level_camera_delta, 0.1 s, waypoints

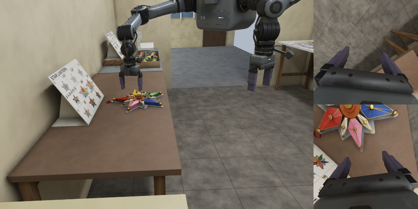R -152 397 1186, 0 100 0, 94 0 -33, 94. L 401 301 873, 0 100 0, -81 0 -59, 94. Base. Camera 545, -1 39 92, 100 4 0

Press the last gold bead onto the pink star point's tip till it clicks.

R501492500500500500500 L500500500500500500500 B500499500
